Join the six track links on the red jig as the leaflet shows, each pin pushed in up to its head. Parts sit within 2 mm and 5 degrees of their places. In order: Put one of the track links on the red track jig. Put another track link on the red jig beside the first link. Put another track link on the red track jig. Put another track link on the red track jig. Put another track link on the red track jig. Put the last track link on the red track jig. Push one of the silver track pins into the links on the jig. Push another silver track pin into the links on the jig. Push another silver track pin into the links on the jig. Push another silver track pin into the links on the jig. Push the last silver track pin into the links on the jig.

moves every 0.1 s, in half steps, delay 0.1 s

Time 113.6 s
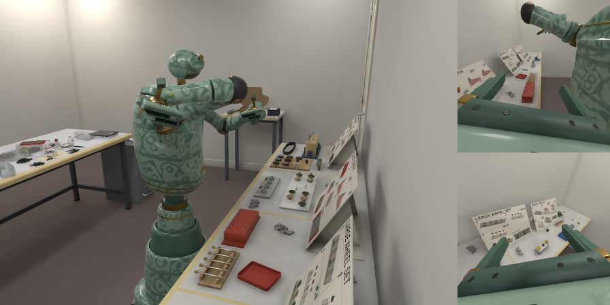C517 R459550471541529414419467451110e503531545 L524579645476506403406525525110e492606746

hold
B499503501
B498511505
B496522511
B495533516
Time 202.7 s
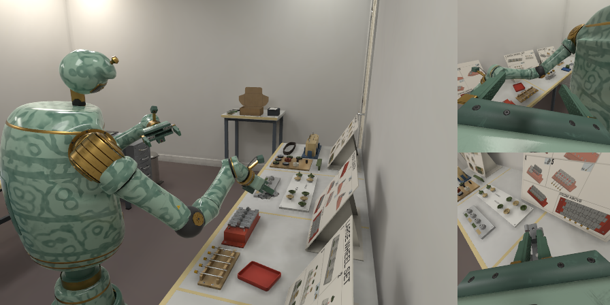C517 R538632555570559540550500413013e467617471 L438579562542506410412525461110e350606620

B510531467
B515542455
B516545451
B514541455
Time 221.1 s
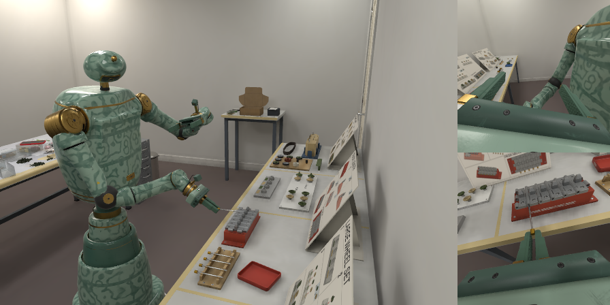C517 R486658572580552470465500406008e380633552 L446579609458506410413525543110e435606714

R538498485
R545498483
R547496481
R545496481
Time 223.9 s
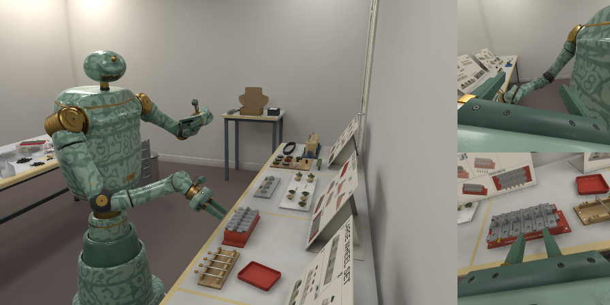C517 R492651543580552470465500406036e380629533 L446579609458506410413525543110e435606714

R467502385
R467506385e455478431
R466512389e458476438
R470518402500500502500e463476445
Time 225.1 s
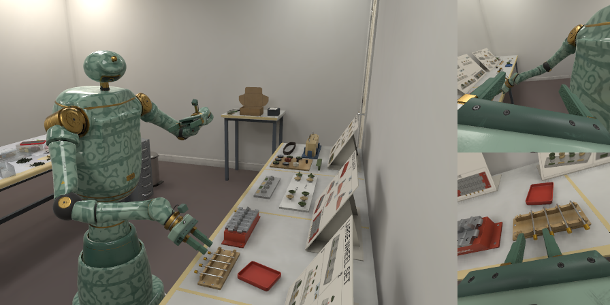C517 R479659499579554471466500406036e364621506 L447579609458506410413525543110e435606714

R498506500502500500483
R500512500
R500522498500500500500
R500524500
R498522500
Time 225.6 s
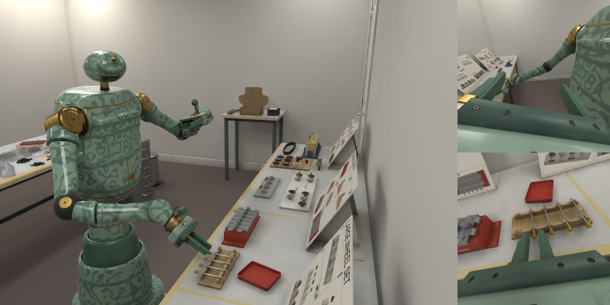C517 R480661499579554472466500406019e365621507 L446579609458506410413525543110e435606714

R500514500
hold
hold
hold
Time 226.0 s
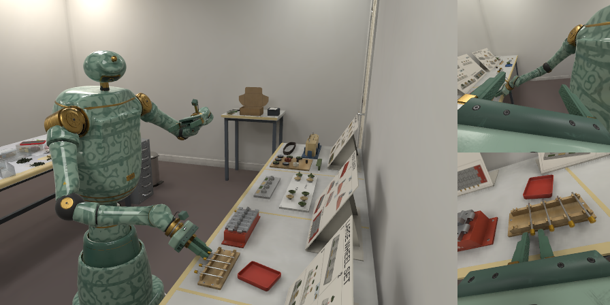C517 R480665499579554472466500406019e365622508 L446579609458506410413525543110e435606714

R498498500500500500481
hold
hold
hold
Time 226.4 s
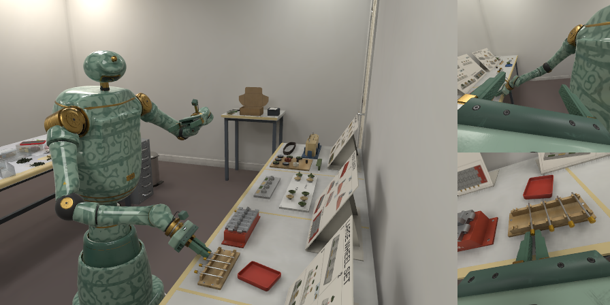C517 R479665499579554472466500406008e365622508 L447579609458506410413525543110e435606714

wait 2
R500494500
R500486502
R494470507
R489458514498500500500
R480452537496502497500
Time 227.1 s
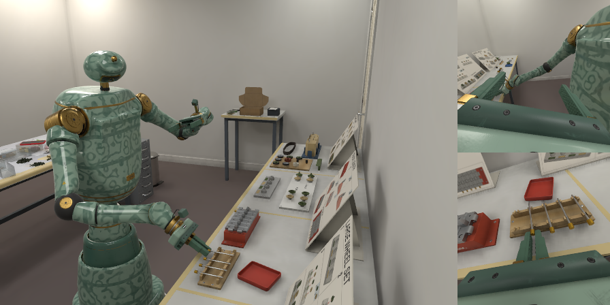C517 R479662499579554471466500406008e364621507 L447579609458506410413525543110e435606714

R473452560495502497500
R469460588495504497500e477536542
R470470604493504496500e483544560
R476484613e493546572
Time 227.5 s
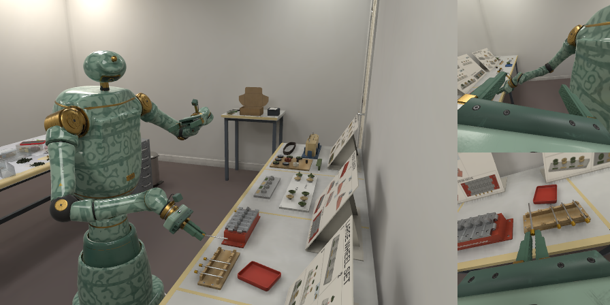C517 R474652511580552469465498406008e360625510 L446579609458506410413525543110e435606714

R487492620496502497500
R498500624
R511504623500500498500
R522514617502498500500
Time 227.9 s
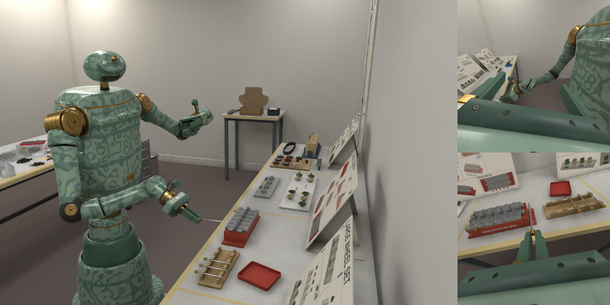C517 R470650535580549466463496407008e360633526 L446579609458506410413525543110e435606714

R531520613504498501500
R536528602506496501500
R536534583507496504500
R529532557
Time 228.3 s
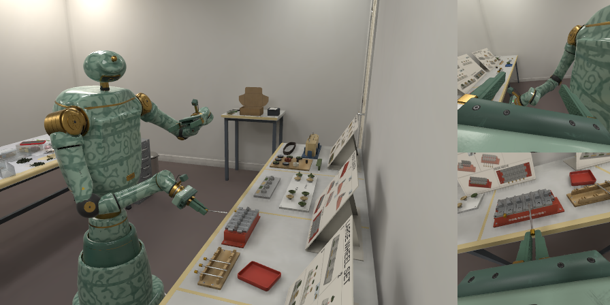C517 R476653558581550468464498407008e368636542 L447579609458506410413525543110e435606714

R518524532
R507514514502498500500
hold
hold
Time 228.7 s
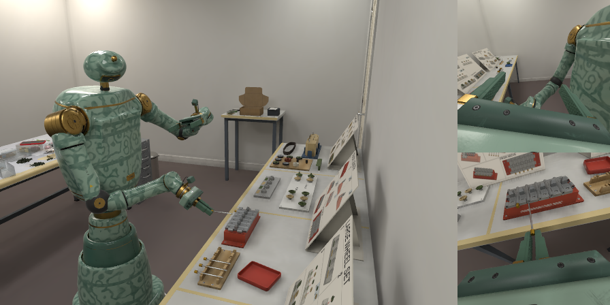C517 R480658567580551470465500406008e373636548 L447579609458506410413525543110e435606714

hold
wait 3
R500498498
R505498497
R509498496
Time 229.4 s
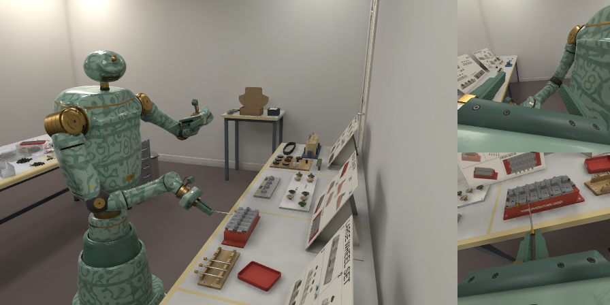C517 R480658566581552471466500406008e373636547 L446579609458506410413525543110e435606714

R511500496
R509500496
R509498496
R509498496
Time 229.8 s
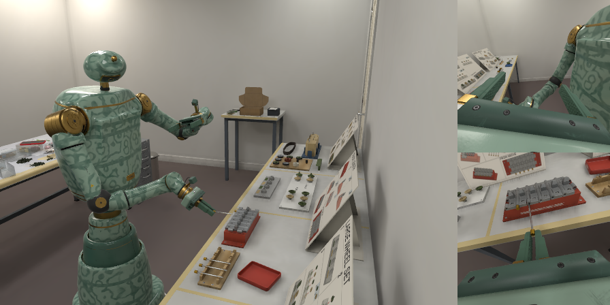C517 R482658566580552471466500406008e374635547 L447579609458506410413525543110e435606714

R507498497
hold
hold
R507498497
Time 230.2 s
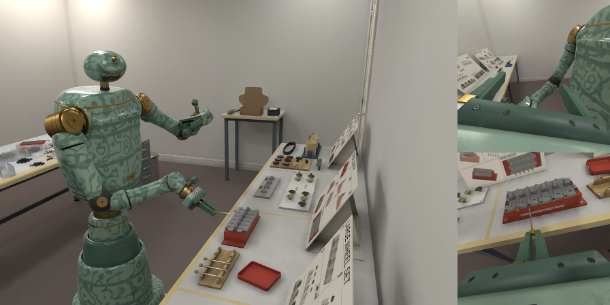C517 R484658565580552471466500406008e376634547 L447579609458506410413525543110e435606714

R515498495
R527498489
R538498485
R545498483
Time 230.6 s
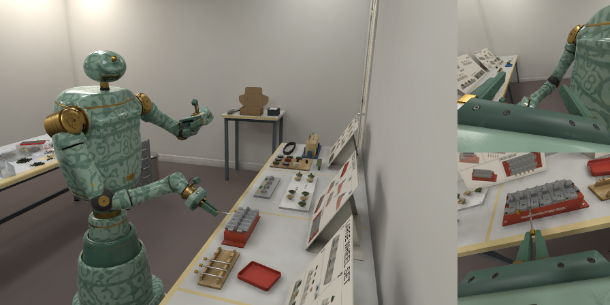C517 R487658564580552471466500406008e378633547 L446579609458506410413525543110e435606714

R546496483
R543496482
R538498484
R531498488
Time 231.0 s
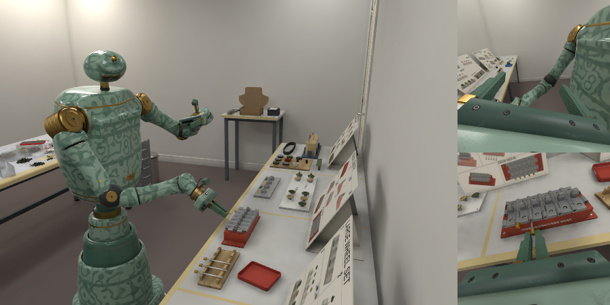C517 R496658560580552470466500406008e386629546 L447579609458506410413525543110e435606714

R522498492
R511498496
R507498497
hold
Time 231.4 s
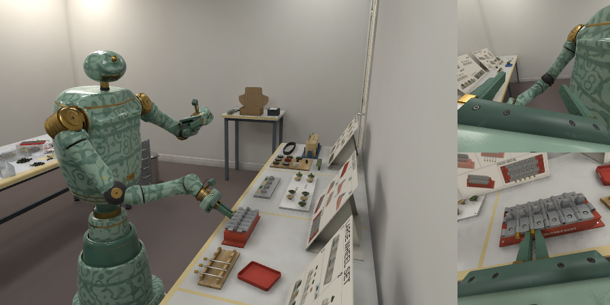C517 R502658559580552470466499406008e391626546 L447579609458506410413525543110e435606714

hold
hold
R500498498500500500510
R500498500500500500512
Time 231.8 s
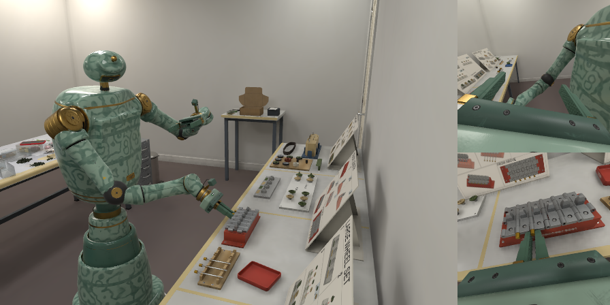C517 R502658559580552470466500406009e391626546 L446579609458506410413525543110e435606714

R500500500
R498500500
R496496501
R489492502
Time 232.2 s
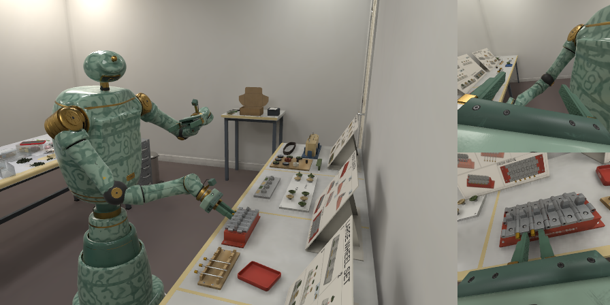C517 R501658559580552471466500406020e391626546 L447579609458506410413525543110e435606714

R480484500
R470478489
R464476466
R462474439500500500516
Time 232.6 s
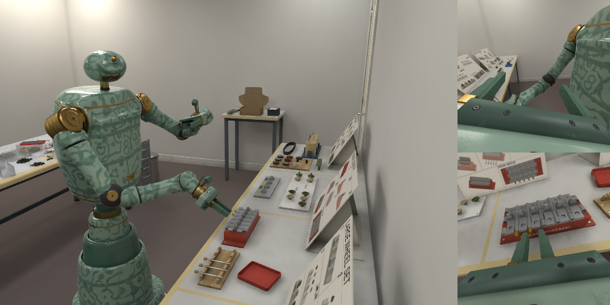C517 R497655557580552471466500406020e387628545 L447579609458506410413525543110e435606714

R464480411
R464484390
R466492382e453494425
R466494382
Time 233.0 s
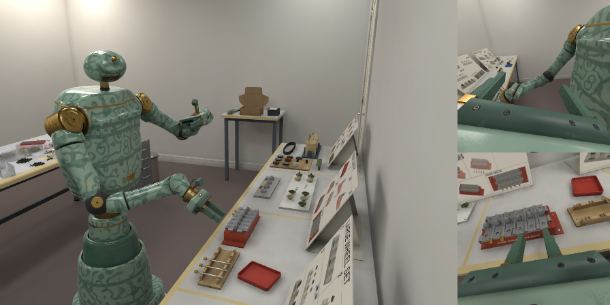C517 R490651538580552471466500406036e379629532 L447579609458506410413525543110e435606714

R465498384
R463502384
R463508384
R465514386502500500500
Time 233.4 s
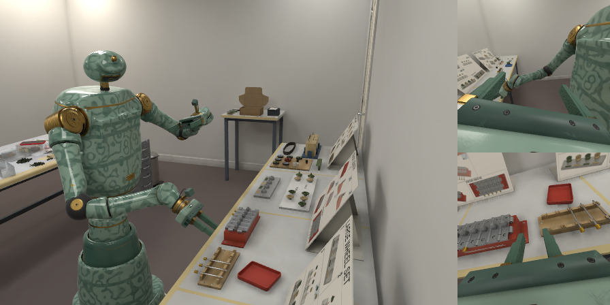C517 R483652514580553471466500406036e369626516 L447579609458506410413525543110e435606714

R471520398
R474524411
R481524437
R487520463e491496492
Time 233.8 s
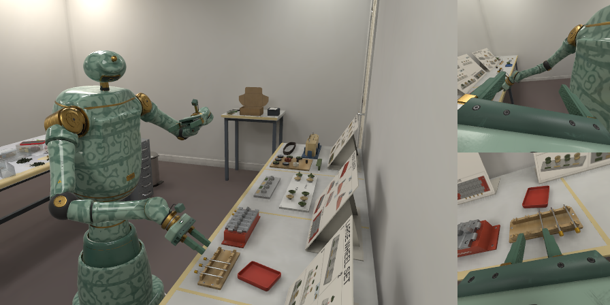C517 R477657494579554471466501406036e362619504 L447579609458506410413525543110e435606714

R493510484e496502501
hold
hold
hold
R500500500
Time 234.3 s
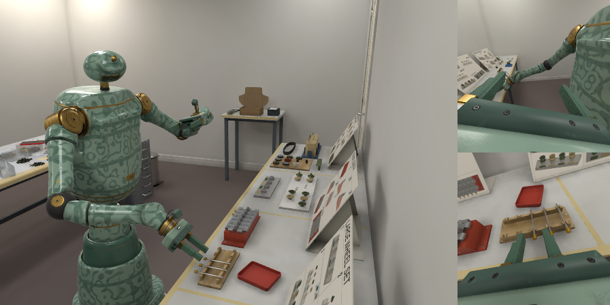C517 R476659490579554472466501406036e361618503 L446579609458506410413525543110e435606714

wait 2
R500506500500500502483
R500512500
R500520500
R500524502
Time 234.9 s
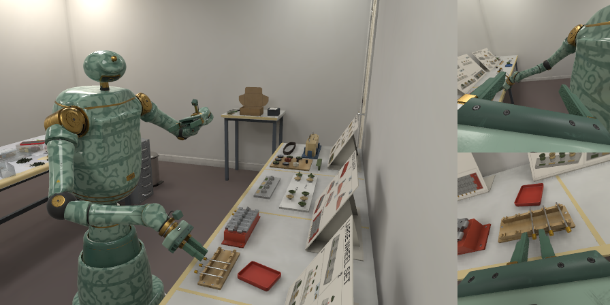C517 R476660490579554471466500406019e361618503 L446579609458506410413525543110e435606714

R500520502
R498514500
hold
hold
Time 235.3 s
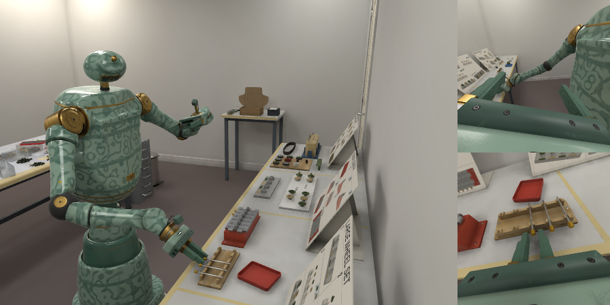C517 R476665490579554472466500406019e362620505 L447579609458506410413525543110e435606714

hold
R500498500500500500481
hold
hold
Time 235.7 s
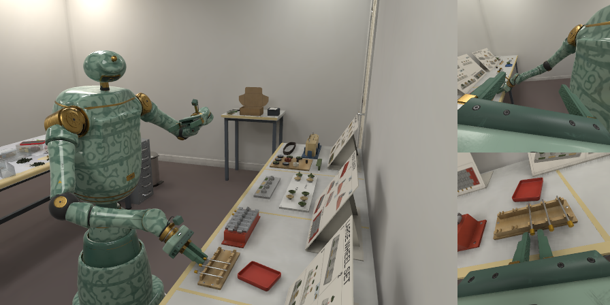C517 R476665490579554472466500406008e362620505 L446579609458506410413525543110e435606714

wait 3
R500492500
R500484502
R499466506
R499448514
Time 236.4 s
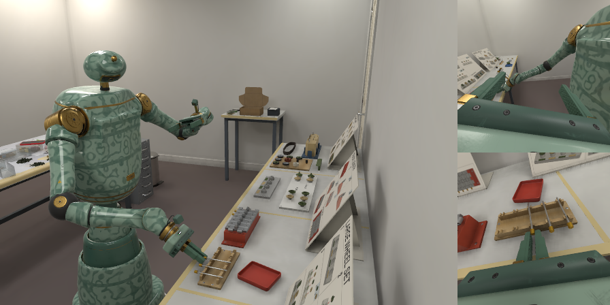C517 R476663490579555471466500406008e362619504 L447579609458506410413525543110e435606714

R501432535
R504426560
R504434589e509522524
R504448609e517534545
